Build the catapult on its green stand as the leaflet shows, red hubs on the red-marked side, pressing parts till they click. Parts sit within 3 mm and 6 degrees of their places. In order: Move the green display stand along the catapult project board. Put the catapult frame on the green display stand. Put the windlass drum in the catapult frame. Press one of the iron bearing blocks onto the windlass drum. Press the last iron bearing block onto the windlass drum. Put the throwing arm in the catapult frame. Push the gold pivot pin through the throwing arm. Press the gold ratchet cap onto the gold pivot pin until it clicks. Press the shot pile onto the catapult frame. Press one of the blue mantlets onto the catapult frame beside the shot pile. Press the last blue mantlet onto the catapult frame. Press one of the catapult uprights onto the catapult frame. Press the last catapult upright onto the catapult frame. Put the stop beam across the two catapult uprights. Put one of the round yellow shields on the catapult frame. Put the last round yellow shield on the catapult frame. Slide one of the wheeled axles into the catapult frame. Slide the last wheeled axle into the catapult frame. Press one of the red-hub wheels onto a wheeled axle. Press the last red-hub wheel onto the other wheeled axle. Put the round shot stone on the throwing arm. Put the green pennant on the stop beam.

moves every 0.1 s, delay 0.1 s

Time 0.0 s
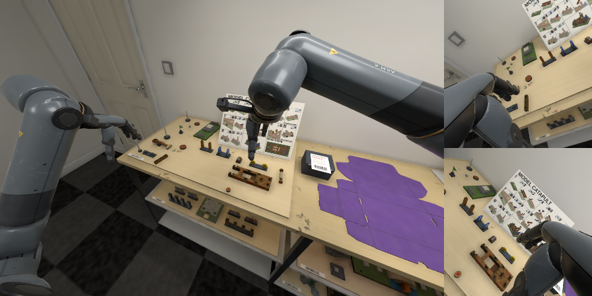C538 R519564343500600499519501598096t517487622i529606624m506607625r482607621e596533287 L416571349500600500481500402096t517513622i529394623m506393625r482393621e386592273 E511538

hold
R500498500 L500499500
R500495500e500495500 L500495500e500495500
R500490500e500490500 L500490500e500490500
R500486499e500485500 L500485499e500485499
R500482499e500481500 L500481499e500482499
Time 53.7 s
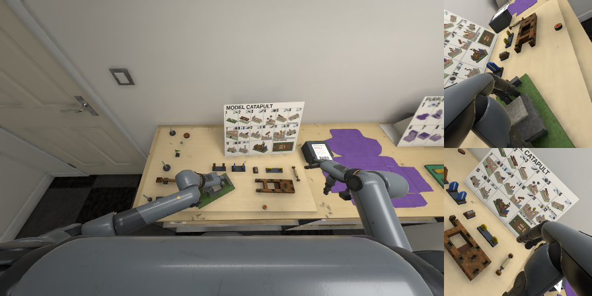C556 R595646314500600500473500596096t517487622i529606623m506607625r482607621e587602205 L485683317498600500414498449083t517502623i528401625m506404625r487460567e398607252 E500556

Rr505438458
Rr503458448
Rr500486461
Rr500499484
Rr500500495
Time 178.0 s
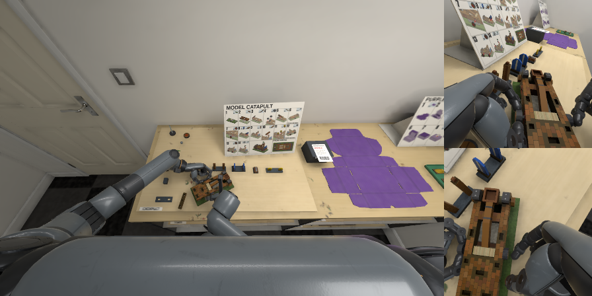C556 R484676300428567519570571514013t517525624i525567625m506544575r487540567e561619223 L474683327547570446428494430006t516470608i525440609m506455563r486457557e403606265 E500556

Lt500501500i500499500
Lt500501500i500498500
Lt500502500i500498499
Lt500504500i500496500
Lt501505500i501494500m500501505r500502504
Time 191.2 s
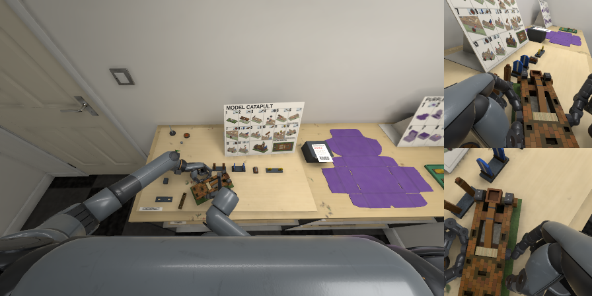C556 R483676302428567518570570514014t517525624i525567626m506544575r487540567e560620225 L474682327545575452429497429006t515470607i525440609m506455563r486457557e400605264 E500556

Lt500501500i500498500
Ri500500499 Lt500502500i500498500
Lt500503500i500498500
Lt500507501i501493499m500500502r500501502
Lt502507501i501492499m500501506r500501505
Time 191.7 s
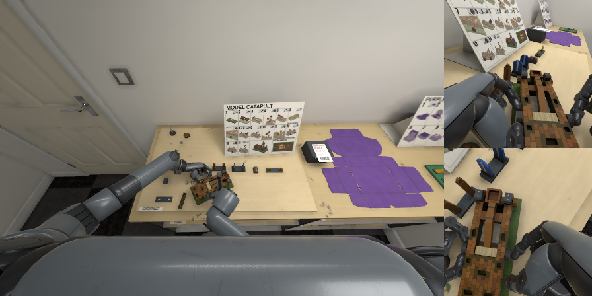C556 R483676302428567518569571514013t517525624i525567625m506544575r487540567e560619225 L474682327545575452429497429009t514472607i525438610m506455563r486457557e400605264 E500556

Lt503506501i500495500m500500506r500502506
Lt504504500i500499500m500500506r500502506
R500500500 Lt504503500m500500505r500501505
Li500501500m500501505
Ri500501501 Lt504501500r500500502
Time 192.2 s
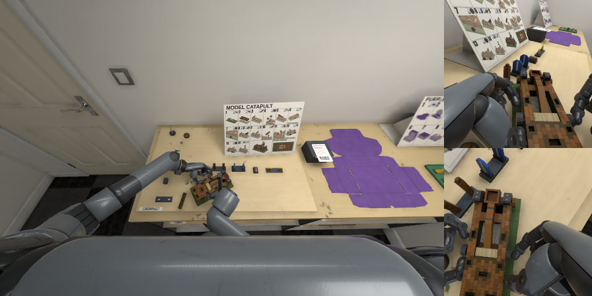C556 R483676302428567518569570514013t517525624i525566625m506544575r487540567e560619224 L474682327545575452429497429018t516478607i526432609m506456571r487460564e400605264 E500556

hold
L500500500t503500500
R500500500i500502500 L497500506t503500501
R500500499 L493500510t503499501
L486501504t500499501
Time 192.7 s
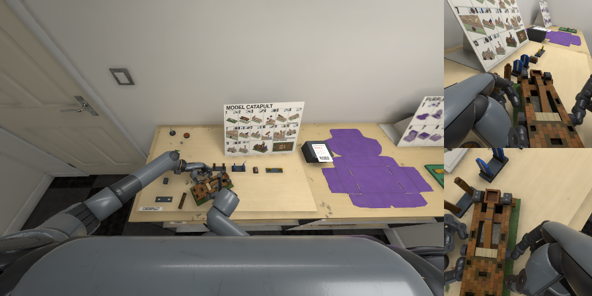C556 R483676302428567518569570514014t517525624i525567625m506544575r487540567e561619225 L473682328545575452429497429017t519478607i526432609m506456574r487460566e401605265 E500556

Ri500499500 L482502495t498497500
Ri500499500 L487502494t497498500
L495501497
hold
hold
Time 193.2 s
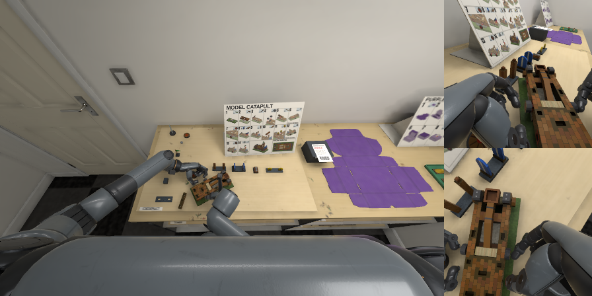C556 R483676302428567518569570515014t517525624i525567625m506544575r487540567e561619224 L468683328545575452429497429015t517476608i526432609m506456574r487460566e399604263 E500556

hold
hold
R500500500 L500500497
R500501502 L501500494
R499501504 L503501493
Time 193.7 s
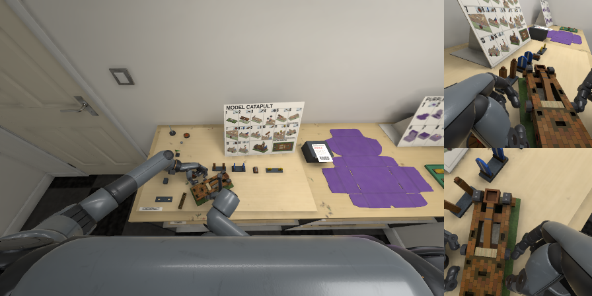C556 R483676301428567518569571515014t517525624i525567625m506544575r487540567e561619224 L467683327545575452429497429015t517476608i526432609m506456574r487460566e399604263 E500556

R498500505 L505501493
R496499507 L506502492
R495499509 L507503490
R495498509 L506503490
Li500499503
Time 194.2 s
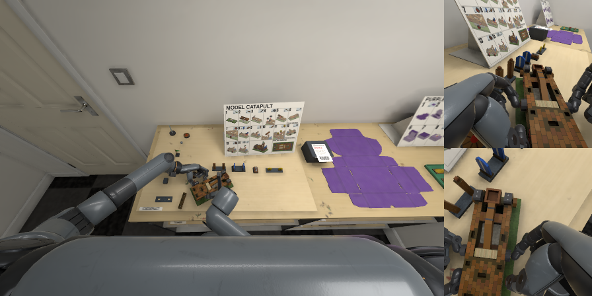C556 R483677302429568517570570513013t517525624i525566625m506544575r487540567e559620226 L468683326545576453430497428014t517476608i526433607m506456574r487460566e398604261 E500556

Ri500502501
Li500499504
Ri500503501
R494498509 Li500499505
hold
Ri500504501
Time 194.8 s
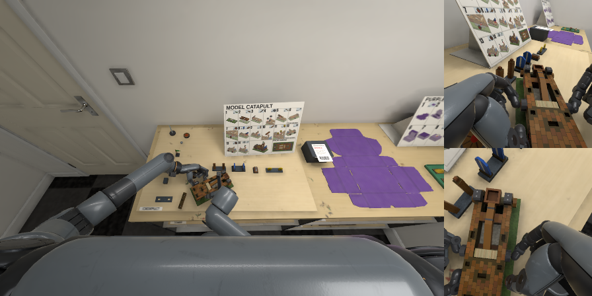C556 R483677303429569517571570513013t517525624i525566625m506544575r487540567e559620226 L468683326546576453431497428014t517475608i526433608m506456574r487460566e398604261 E500556

R495498509 L506505490i500498504
R495498508 L506506491i500498504
R496499507i500504501 L505505492
R498499505i500505501 L503503493
R499499503 L502502496i500497504
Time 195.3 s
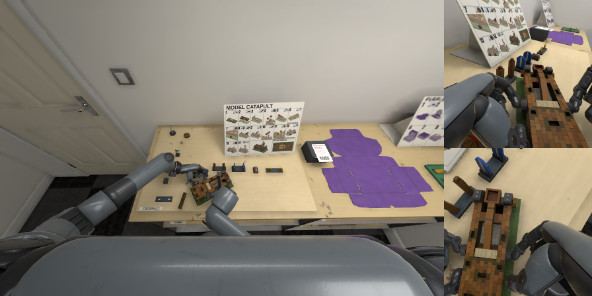C556 R483677302429568517570570513013t517525624i525566625m506544575r487540567e559620226 L468683326546575453431497428014t517475608i526433609m506456574r487460566e398605261 E500556

R500499500 L501501498
R502499497 L499501501
R502500495 L498500503i500499501
R502500496i500498500 L498499503i500501498
Ri500497500 Li500502497
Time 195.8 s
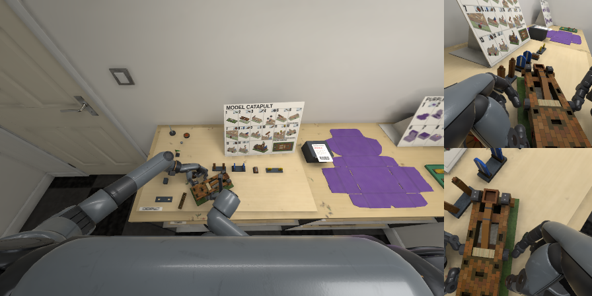C556 R484676301428567518569570514015t517525624i526571626m506544575r487540567e561619223 L467683327545575452430497429016t517475608i526430612m506456574r487460566e399604262 E500556

R500500500
hold
R501501501t500499500 Li500500499
R507507504
R512513507
R507509507e505500506
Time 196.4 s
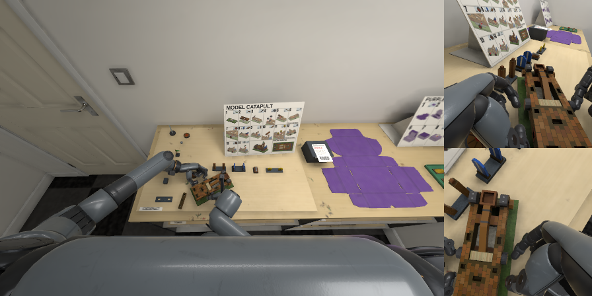C556 R486678302428567518569571514015t517525624i525568626m506544575r487540567e562619223 L467683327545575452429497429014t517475608i526432609m506456574r487460566e399604262 E500556

R501503506e501501507
R498501506e498502506
R497500505
hold
hold
